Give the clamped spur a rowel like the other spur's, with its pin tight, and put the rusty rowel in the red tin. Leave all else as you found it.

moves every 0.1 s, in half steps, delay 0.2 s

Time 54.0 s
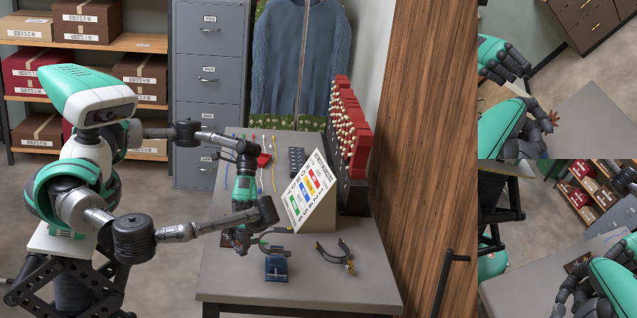C525 R508722575497600506457493590004t517533606i518559608m507545564r489542557l478541552e446678521 L509723619499600497513503599030t516484607i516422607m506456575r490460566l478461560e465690708

R494496463500524500500 L505516454499518498500
R496498480500514500500 L503512479499508498500
hold
R500498503
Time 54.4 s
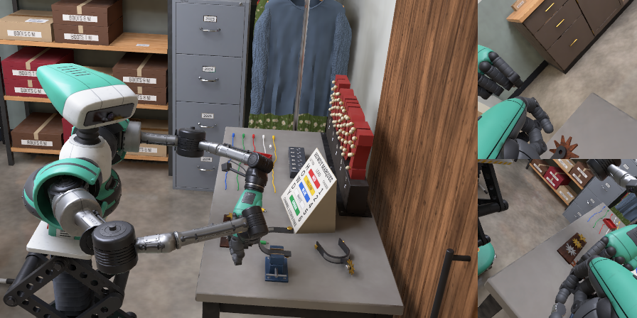C525 R506721565498600507478493597004t518533606i518559608m507545564r489542557l478541552e437679514 L511726603498600497534504594030t516484607i516422607m506456575r490460566l478461560e468689688

hold
L500502500
L503510497500502500500
L505518496
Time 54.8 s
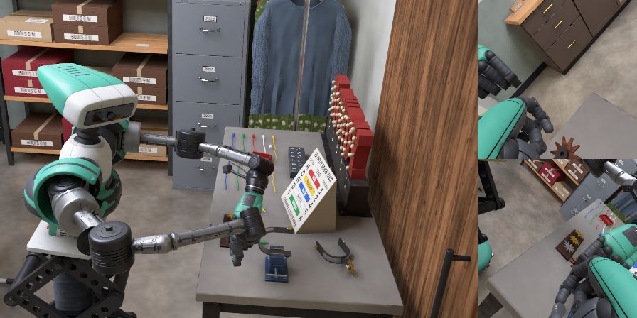C525 R506721564499600507481493598004t518533606i518559608m507545564r489542557l478541552e436679514 L511726603498600497535504594030t516484607i516422607m506456575r490460566l478461560e468690687

L505520496500502500500
L502516499
L500514500
L500514500
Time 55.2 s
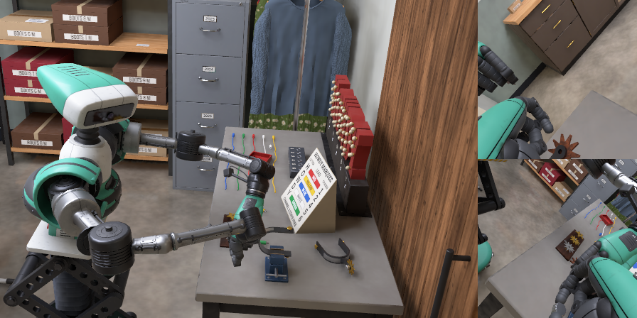C525 R506721564499600507481493598004t518533606i518559608m507545564r489542557l478541552e436679514 L512729602498600497536504593030t516484607i516422607m506456575r490460566l478461560e468691685

hold
L500502500
hold
Lt501495499i501505500
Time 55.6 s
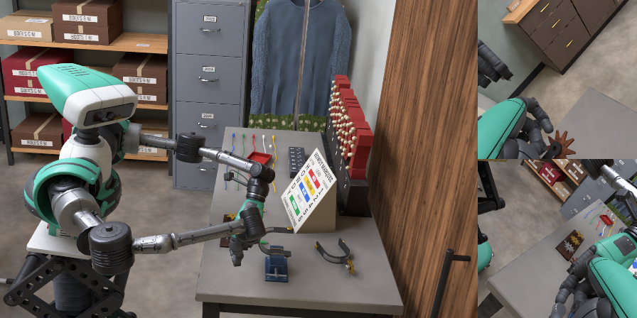C525 R506721564499600507480493598004t518533606i518559608m507545564r489542557l478541552e436679514 L512732602498600497536504593030t516484607i516422607m506456575r490460566l478461560e468692685

Lt501490499i501511500
Lt501489499i501512500
Lt501491500i501512500
Lt501493500i501505500
Li501506499
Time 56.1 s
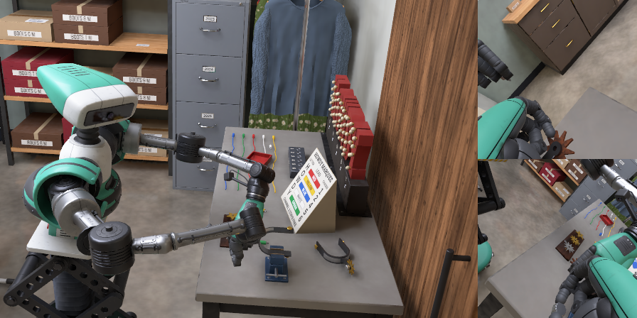C525 R506721564499600507480493598004t518533606i518559608m507545564r489542557l478541552e436679514 L512732602498600497536504593019t517477607i517430608m506456575r490460566l478461560e468692685

Lt501492499i501507498
Lt501490499
hold
Lt500493498
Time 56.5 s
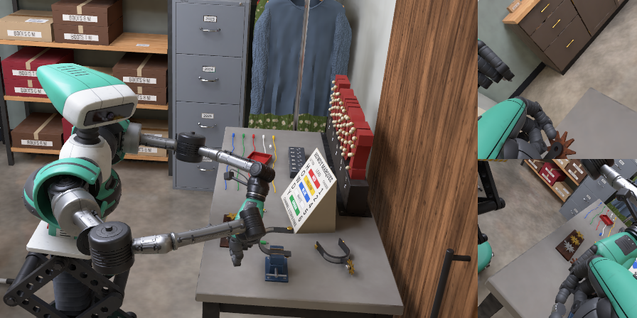C525 R506721564499600507480493598004t518533606i518559608m507545564r489542557l478541552e437679514 L512731602498600496536504593017t517475608i517431609m506456575r490460566l478461560e468692685

Lt500496498
Li501508498
hold
hold
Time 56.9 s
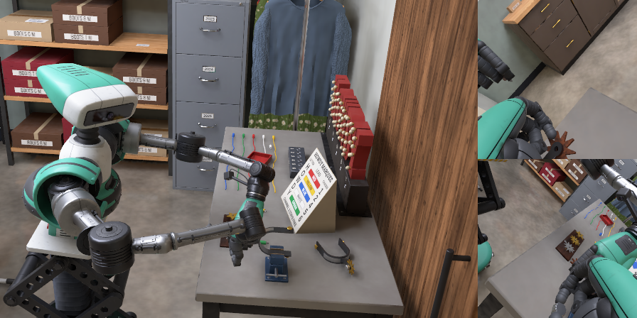C525 R506721564499600507480493598004t518533606i518559608m507545564r489542557l478541552e437679514 L512731602499600496536504593017t517475608i517431610m506456575r490460566l478461560e468692685

Lt500499499i501508498
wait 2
Li501506498
Lt500496498i501505497m500500498r500500498l501500499
Lm500500497r500500497l501500497
Lm500500497
Lm500500497r500500497l500500498
Lm500500497l500499498
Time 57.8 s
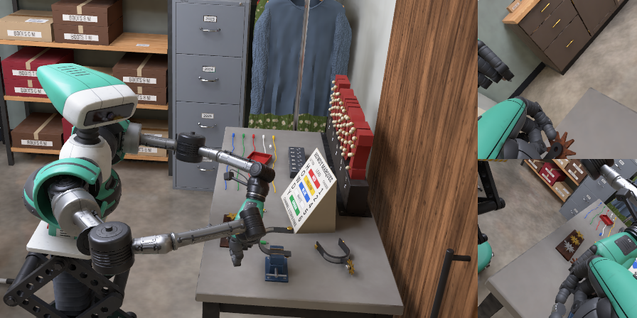C525 R506721564499600507480493598004t518533606i518559608m507545564r489542557l478541552e437679514 L512732602498600497536504593018t517476607i517431609m506456572r490460564l479461557e468692685

hold
Lm500500498r500499498
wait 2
L484502503
L469502503
L463502503
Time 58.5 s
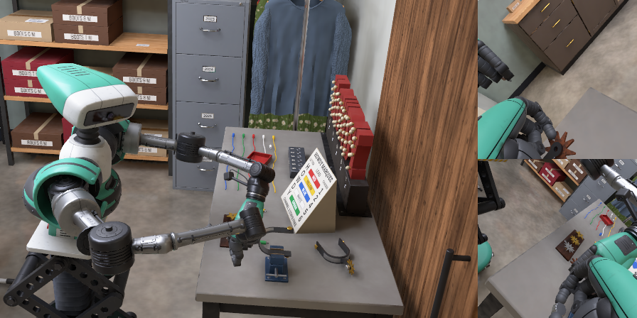C525 R506721564499600507480493598004t518533606i518559608m507545564r489542557l478541552e436679514 L512732602499600497536504593018t517476607i517431609m506456568r491459561l479460556e468692685

L463502503e498502531
L467500510
L473498521
L488496544
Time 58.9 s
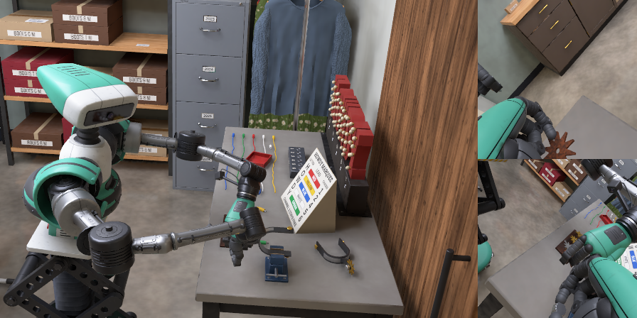C525 R506721564499600507480493598004t518533606i518559608m507545564r489542557l478541552e436679514 L505732603499600497536504593018t517476607i517432609m506456568r491459561l479460556e468693691

L503492568
L513490589500494500500
L516492602502486499500e478494582
L517496606503476500500e471492589
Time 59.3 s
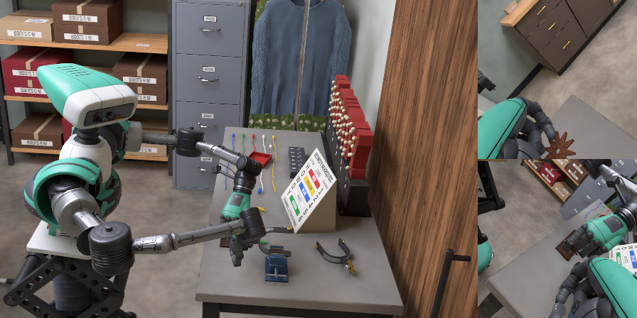C525 R506721564499600507480493598004t518533606i518559608m507545564r489542557l478541552e436679514 L503731613499600496536504593018t517476607i517432609m506456568r491459561l479460556e466694701

L516500605503468500500e464494587
L515502600504464499500
L514502596504462499500
L514502590504462499500
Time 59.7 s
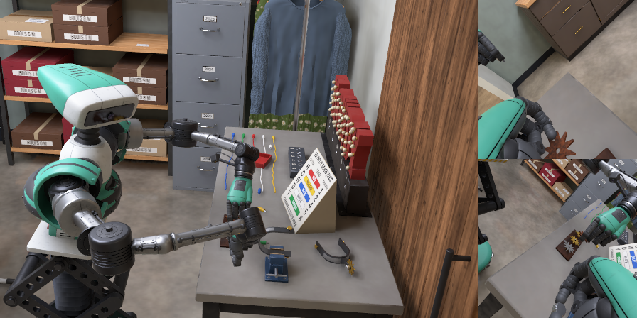C525 R506721564499600507480493598004t518533606i518559608m507545564r489542557l478541552e437679514 L507730635500600498517502599018t517476607i517432609m506456568r491459561l479460556e460693719

L515502588504462499500
L513502586504464499500
L512502585504464499500e452488549
L514500580504462499500e454484545
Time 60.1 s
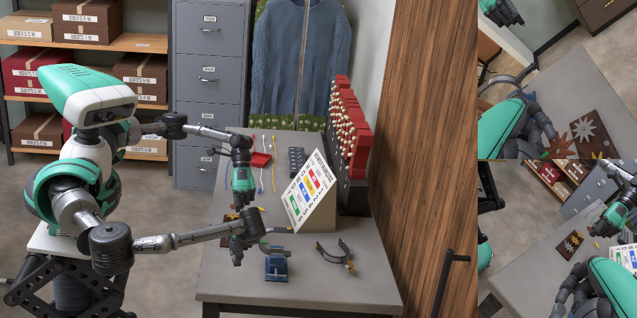C525 R506721564499600507480493598004t518533606i518559608m507545564r489542557l478541552e436679514 L510731655502600501489499599018t517476607i517432609m506456568r491459561l479460556e450693734

L512500579504462499500e453488540
L511504577504462499500e456492535
L513502576503462497500e456490532
L511502575503462497500
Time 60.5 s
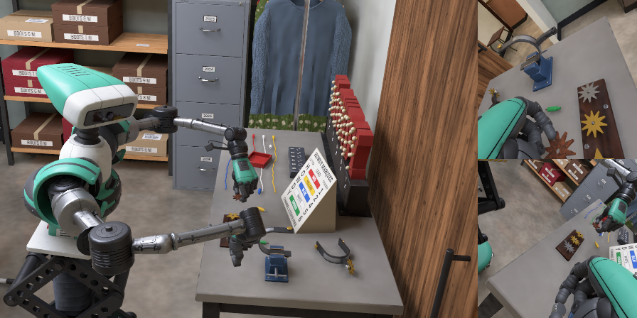C525 R506721564499600507480493598004t518533606i518559608m507545564r489542557l478541552e437679514 L512731672502600504463497593018t517476607i517432609m506456568r491459561l479460556e440691743

L513500573504462499500
L512500572504462499500
L512502572504464499500
L512502572503464497500
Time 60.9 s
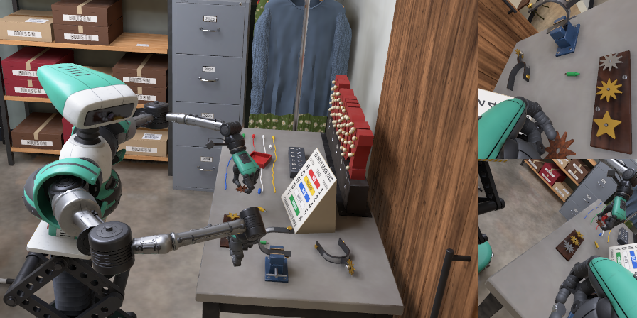C525 R506721564499600507480493598004t518533606i518559608m507545564r489542557l478541552e437679514 L515732688501600507438496578018t517476607i517432609m506456568r491459561l479460556e431689749

L512502572503462497500
L512502572504462499500
L512500572504462499500
L512500572504462499500
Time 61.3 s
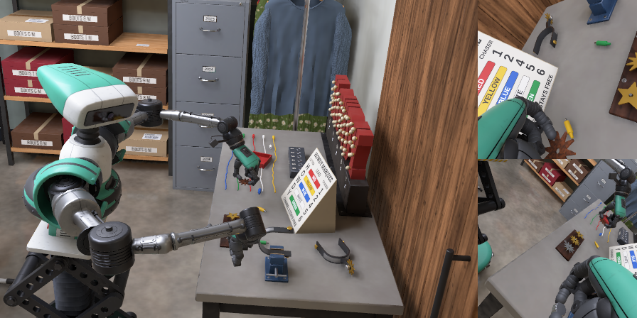C525 R506721564499600507480493598004t518533606i518559608m507545564r489542557l478541552e437679514 L518732703501600509419495559018t517476607i517432609m506456568r491459561l479460556e425688753

L511502575506462498500
L511502575505462496500
L511502575503462497500
L513502576504462499500
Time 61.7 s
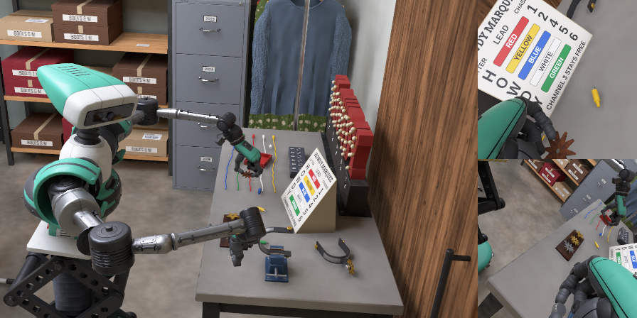C525 R506721564499600507480493598004t518533606i518559608m507545564r489542557l478541552e436679514 L520733719499599512406495534018t517476607i517432609m506456568r491459561l479460556e421687754

L513502576504462499500e498492501
Rt499502499i501495498 L514500578504462499500
L514500580505462496500
L512502582506464498500
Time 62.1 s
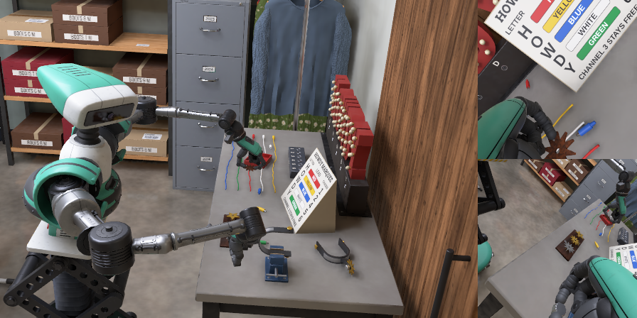C525 R506721564499600507480493598004t518533606i518559608m507545564r489542557l478541552e437679514 L523733735496599513400495506018t517476607i517432609m506456568r491459561l479460556e419687755

L514502583504464499500
L516502586504462499500
L517502591503462497500
L515502595503462497500
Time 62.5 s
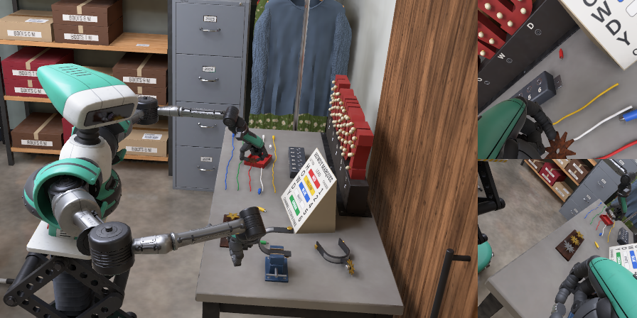C525 R506721564499600507480493598004t517533606i518559608m507545564r489542557l478541552e437679514 L526734753494599514402497479018t517476607i517432609m506456568r491459561l479460556e420687754

L515502598506462498500
L516508602506466498500
L518516603504472499500e541500478
L517528596504482499500
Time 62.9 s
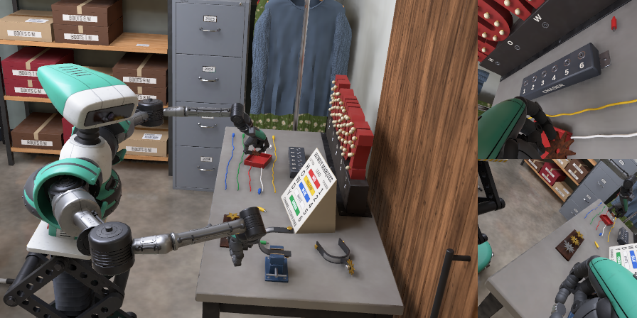C525 R506721564499600507480493598004t517533606i518559608m507545564r489542557l478541552e437679514 L529735773491599514412499453018t517476607i517432609m506456568r491459561l479460556e425688752

L515532585503492497500
L511534565502498499500
L509526548
L505514525
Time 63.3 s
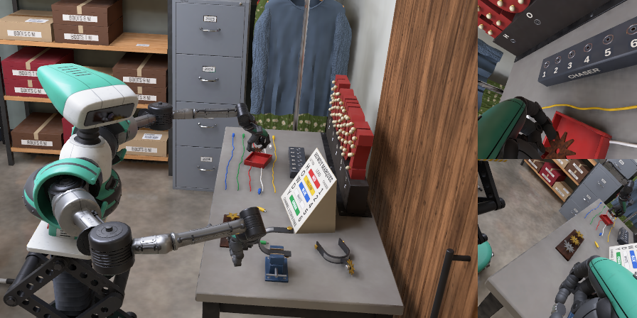C525 R506721564499600507480493598004t517533606i518559608m507545564r489542557l478541552e436679514 L532741793490599514418499443018t517476607i517432609m506456568r491459561l479460556e435689747

hold
hold
L500498500
hold
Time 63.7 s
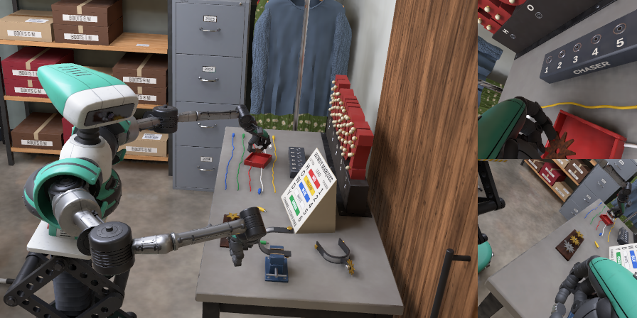C525 R506721564499600507480493598004t517533606i518559608m507545564r489542557l478541552e437679514 L533743797490598514418500443018t517476607i517432609m506456568r491459561l479460556e440690743

L503502500
L505516506500504500500
L506532513500508500500
L505538512
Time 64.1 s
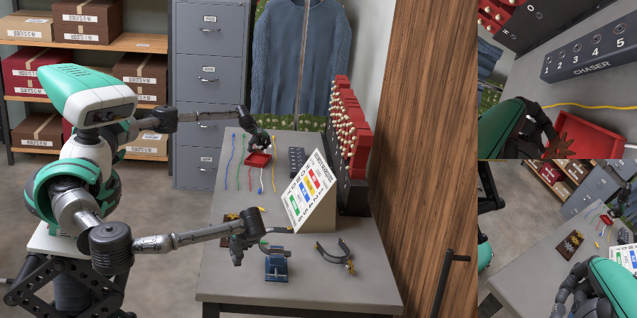C525 R506721564499600507480493598004t517533606i518559608m507545564r489542557l478541552e437679514 L533744797490598514417500444018t517476607i517432609m506456568r491459561l479460556e440690743

L502534506502504499500
L501530502
L500528500t500497499l500500499
L500518500t500500501i500502500m500500501r499500501l500500501
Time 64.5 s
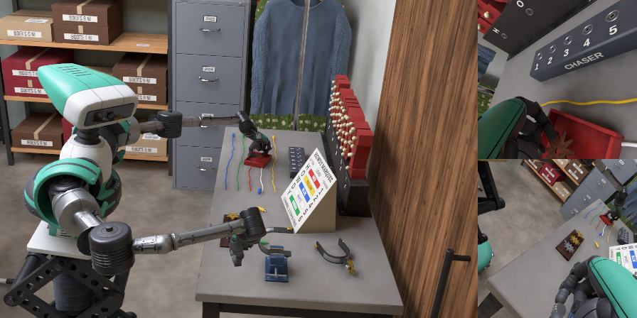C525 R506721564499600507480493598004t517533606i518559608m507545564r489542557l478541552e437679514 L534752799491598515415500447018t517476607i517432609m506456568r491459561l479460556e444694739

Lt499506503i499494502m500500504r500500502l500500502
Lt498511504i498488503m500500506r500500502l500501504
Lt498511503i498486503r500500502
Lt498508501i499492501r500500502l500500502
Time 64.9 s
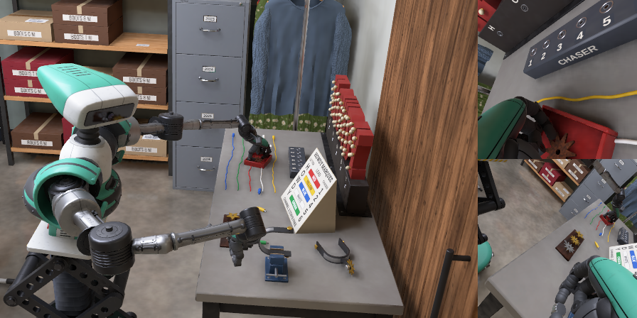C525 R506721564499600507480493598004t517533606i518559608m507545564r489542557l478541552e437679514 L534755799491598515415500447026t516482610i516426611m506456572r490459562l478461557e445695738

Li500496500r500500502
L500500500498500501500t499502500i500498500r500500502
Lt500501500
Lr500501501
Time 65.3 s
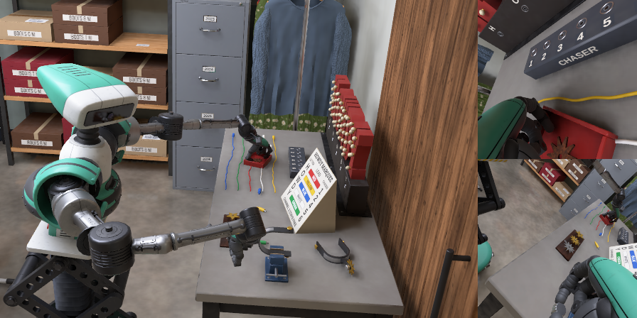C525 R506721564499600507480493598004t517533606i518559608m507545564r489542557l478541552e436679514 L534755799491598515415500447037t514489611i515419612m506456574r490459564l478461559e445695738

Lt501499500
L498498501t501500503i500497504
L498488501
L500474500i500497504
L500462500t500500501
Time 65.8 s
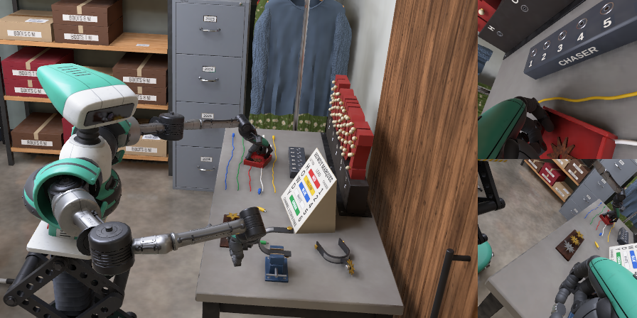C525 R506721564499600507480493598004t517533606i518559608m507545564r489542557l478541552e437679514 L534754799491598515415500447038t515490612i515417614m506456574r490460566l478461559e446695737

L499452496t500497496i500504496
L496444480499504498500t501494493i501506493
L492444457499510498500i501505493
L484464429497518500500t500499500i500501500e431482549
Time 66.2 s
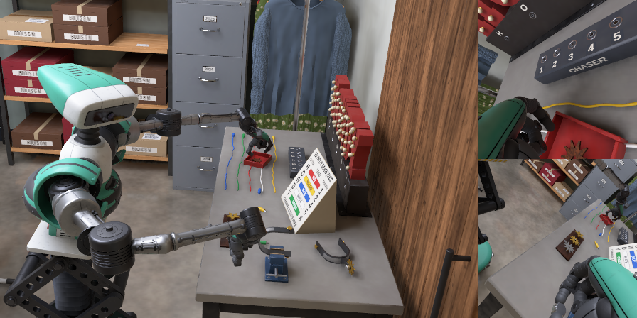C525 R506721564499600507480493598004t517533606i518559608m507545564r489542557l478541552e437679514 L534746799491598515415500447036t515488612i515418614m506456574r490460566l478461559e443692740

L478486403496524501500t500496499i500505499m500500498r500499499l501500499
L476498392494526500500t500499499i500502499m500501500r500499500l501500500
L477502388493526501500t500495498i501505497m500500498r500500499l500500499
L479502389493528501500t500493498i501507497m500500497r500500497l500500497
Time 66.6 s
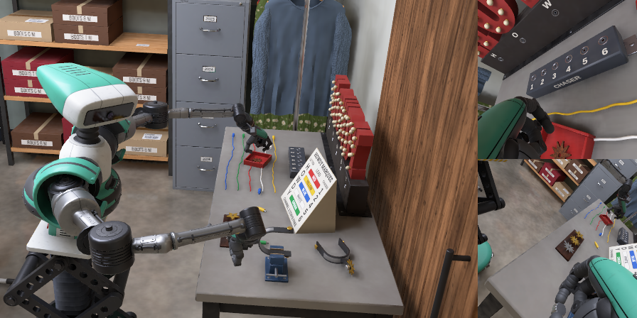C525 R506721564499600507480493598004t517533606i518559608m507545564r489542557l478541552e436679514 L531739783493599515409500459029t516483608i516423610m506456573r490460565l479461559e430689750

L479502389493528501500t500502500i500498499m500500501r500500501l500500501
L478500392494528500500
L477500390494528500500l500500502
L477500390493528501500
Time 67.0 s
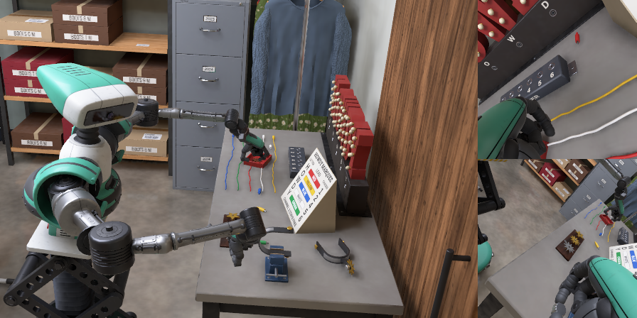C525 R506721564499600507480493598004t517533606i518559608m507545564r489542557l478541552e437679514 L527740760496599512403499478024t516480607i516426607m506457573r490460565l479461558e420688754

L480500391494528502500
L480500391494530502500
L480500391494530500500e498496501
Rt501502499 L478500392494528500500e503494500
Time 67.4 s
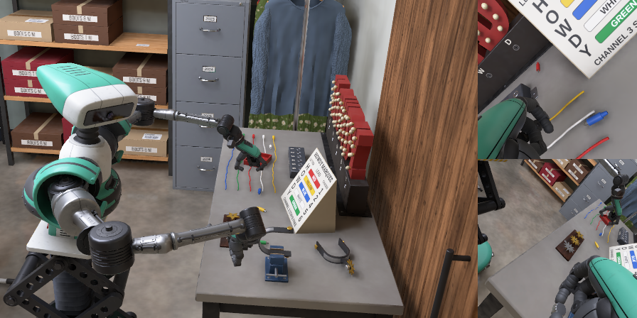C525 R506721564499600507480493598004t517533606i518559608m507545564r489542557l478541552e437679514 L522739737499599510400499498030t516484607i516422608m506457574r490459566l479461560e416688755

L478498392494528500500
L478500392493528501500
L478500392494528500500
L478500392494528500500
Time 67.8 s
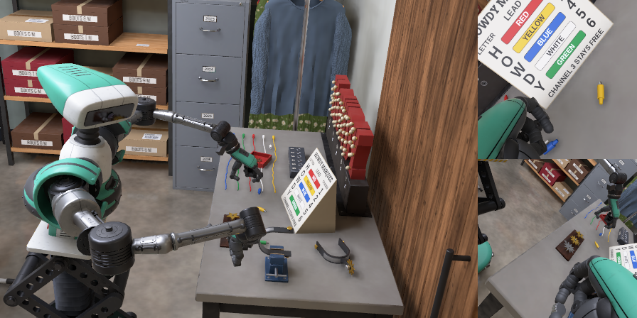C525 R506721564499600507480493598004t518533606i518559608m507545564r489542557l478541552e437679514 L518739714501600507402500519030t516484607i516422608m506457574r490459566l479461560e418688755

L478500392494528500500
L480500393494528500500
L480498393494526500500
L480498393496526501500e544506478
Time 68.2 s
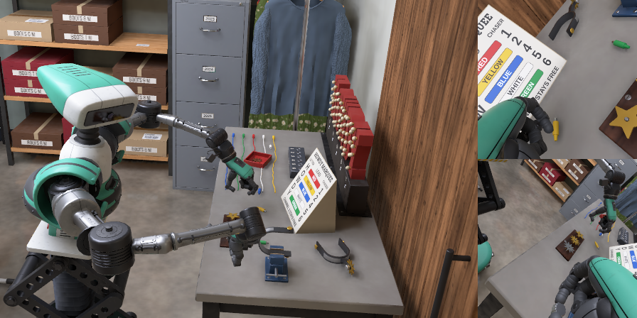C525 R506721564499600507480493598004t518533606i518559608m507545564r489542557l478541552e437679514 L513740691502600503408501538030t516484607i516422608m506457574r490459566l479461560e423690753

L478500395496526501500e546506474
L480500396496526498500e546510471
L480504406496522498500e543512471
L488520437497516500500
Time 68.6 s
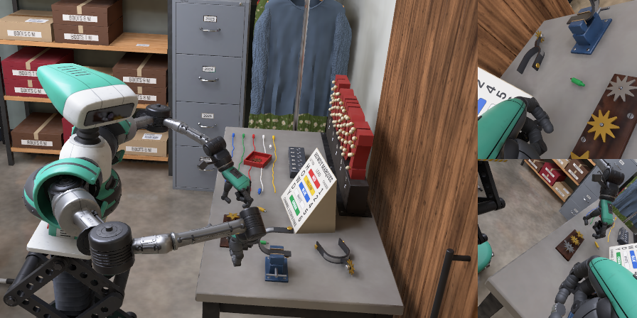C525 R506721564499600507480493598004t518533606i518559608m507545564r489542557l478541552e436679514 L509740668502600500417502555030t516484607i516422608m506457574r490459566l479461560e432692748

L494530468
L497524490
hold
hold
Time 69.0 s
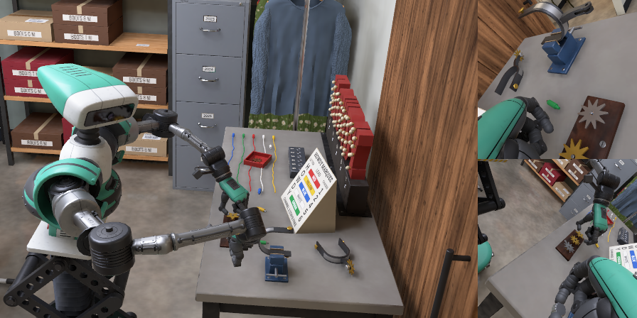C525 R506721564499600507480493598004t518533606i518559608m507545564r489542557l478541552e437679514 L507744657502600498422503563030t516484607i516422608m506457574r490459566l479461560e439694744

hold
L501514502
L500530503
L498532501
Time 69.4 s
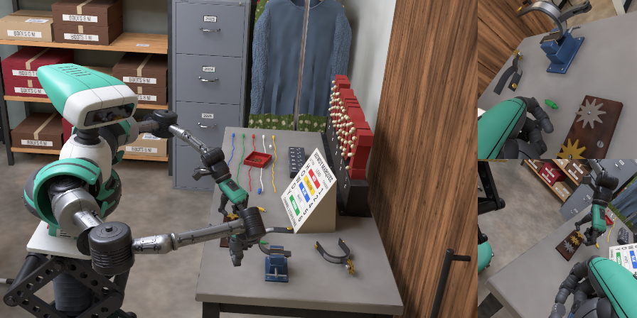C525 R506721564499600507480493598004t518533606i518559608m507545564r489542557l478541552e437679514 L507744656503600498422503563030t516484607i516422608m506457574r490459566l479461560e439695743

L498522501
L500516500
L498516501
L498510501
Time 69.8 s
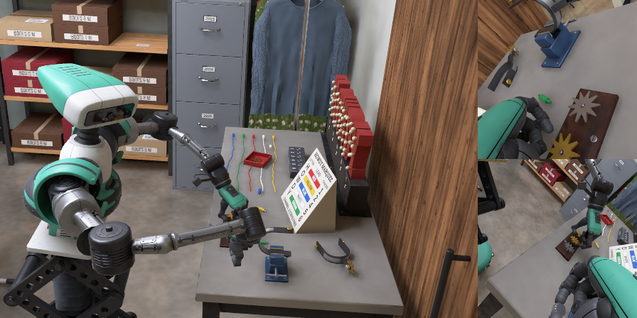C525 R506721564499600507480493598004t518533606i518559608m507545564r489542557l478541552e437679514 L507750657503600498422503563030t516484607i516422608m506457574r490459566l479461560e438697743

hold
hold
L500500500t501496499i501506500
Lt501490499i501511500
Lt501487499i501512500
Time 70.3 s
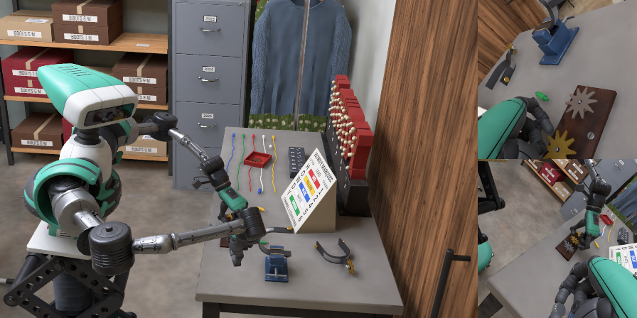C525 R506721564499600507480493598004t518533606i518559608m507545564r489542557l478541552e437679514 L506752657503600498422503563030t516484607i516422608m506457574r490459566l479461560e438698743

Li501512500
Li501505500
Li501506499
Lt501491499i501507498
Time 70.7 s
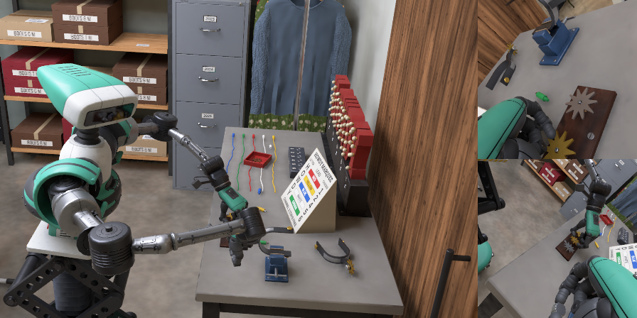C525 R506721564499600507480493598004t518533606i518559608m507545564r489542557l478541552e437679514 L506752657503600498422503563018t517476607i517431609m506457574r490459566l479461560e438698743

Lt501490499
hold
Lt501494498
Lt501495498
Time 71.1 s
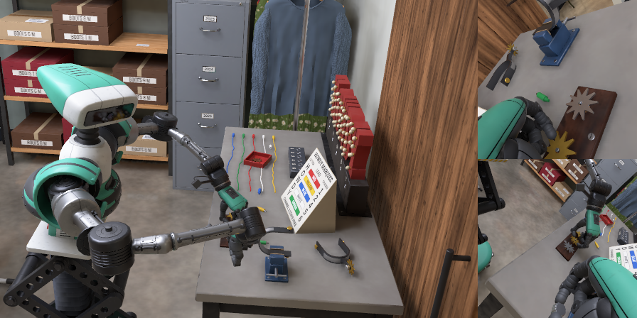C525 R506721564499600507480493598004t518533606i518559608m507545564r489542557l478541552e437679514 L506751657503600498422504563017t517476608i517431609m506457574r490459566l479461560e438698743

hold
Li500503498
hold
Lt500498498i501504498
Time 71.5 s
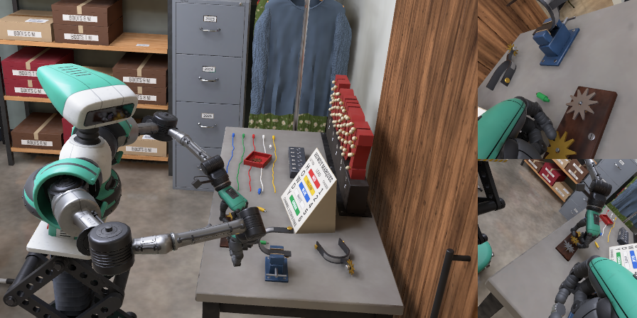C525 R506721564499600507480493598004t518533606i518559608m507545564r489542557l478541552e437679514 L507752657503600498422504563017t517476608i517432609m506457574r490459566l479461560e438698743

Lt500497498i501506498m500500498r500500498l500500498
Lm500500497r500500497
Lm500500497l501500497
Lm500500497r500500497
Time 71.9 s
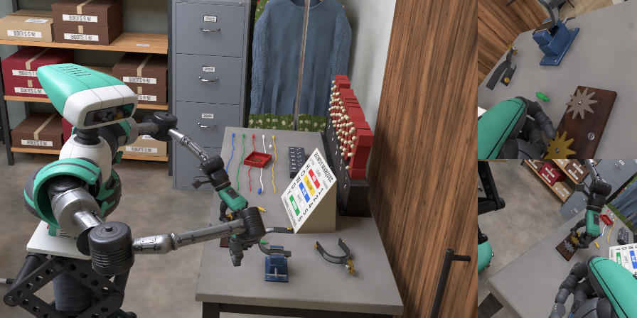C525 R506721564499600507480493598004t518533606i518559608m507545564r489542557l478541552e437679514 L507752657503600498422503563017t517476607i517431609m506457574r490459566l478461559e438698743

hold
Lm500500498l500499498
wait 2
L500492500
L500482500r499499499
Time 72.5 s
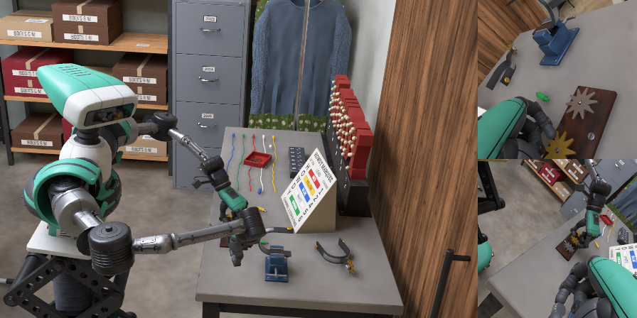C525 R506721564499600507480493598004t518533606i518559608m507545564r489542557l478541552e437679514 L507752657503600498422503563017t517476607i517431609m506457569r491460561l479460555e438698743

L500474500
L500470500
L500454500500502500500
L499440496500504500500
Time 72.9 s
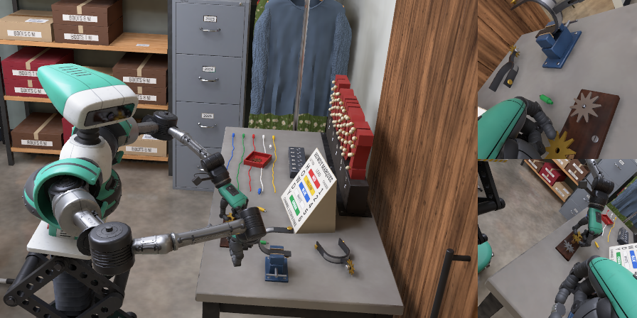C525 R506721564499600507480493598004t518533606i518559608m507545564r489542557l478541552e437679514 L507748657503600498422503563017t517476607i517431609m506457569r490459561l479459555e438697743

L497442479500516500500
L495452460500528500500e525482483
L492472451498536501500
L493486448498538501500
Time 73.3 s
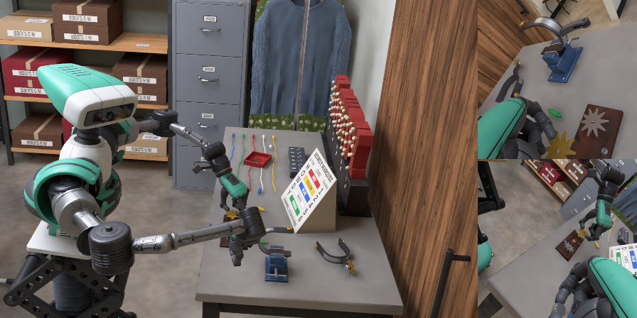C525 R506721564499600507480493598004t518533606i518559608m507545564r489542557l478541552e437679514 L506737654503600498427503569017t517476607i517431609m506457569r490459561l479459555e440694743

L491494447498538501500
L491496450500538500500
L491496450500540500500
L491494450499540498500
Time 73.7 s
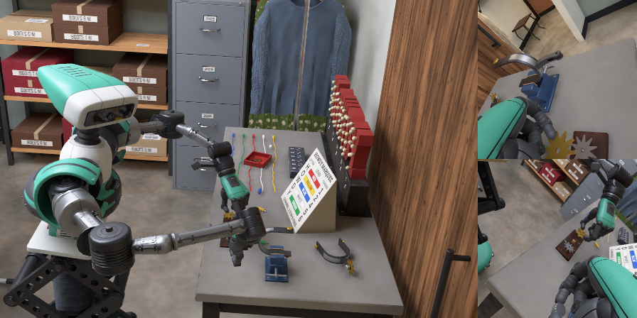C525 R506721564499600507480493598004t518533606i518559608m507545564r489542557l478541552e437679514 L504734643501600497449503586017t517476607i517431609m506457569r490459561l479459555e446693738

L493494448497538500500
L492496451498538501500
L492496451500538500500
L491496450500538500500e531500450
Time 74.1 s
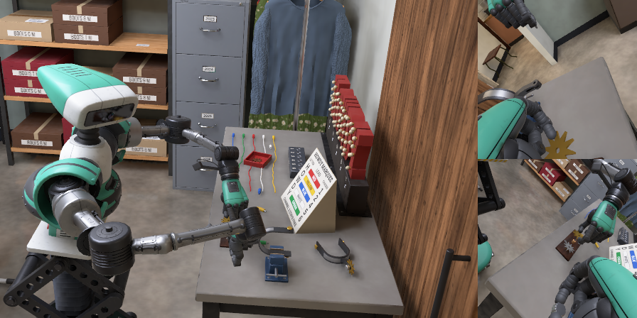C525 R506721564499600507480493598004t518533606i518559608m507545564r489542557l478541552e437679514 L503733632501600496475504597017t517476607i517431609m506457569r490459561l479459555e453695730

L493496448500538500500e530498446
L493494448499538498500
L493494448499540498500
L491496447500538500500
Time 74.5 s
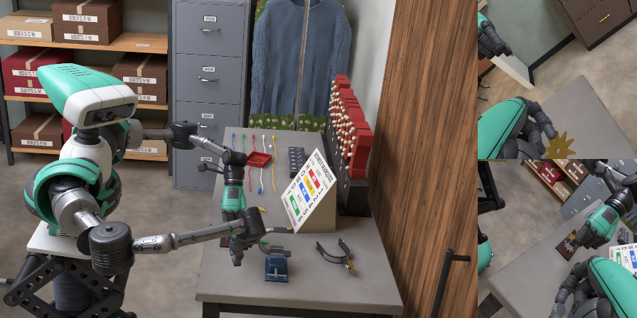C525 R506721564499600507480493598004t518533606i518559608m507545564r489542557l478541552e436679514 L501733622500600497503503600017t517476607i517431609m506457569r490459561l479459555e460695719

L490496440500532500500
L489496435500524500500
L498496446500514500500
L510498462
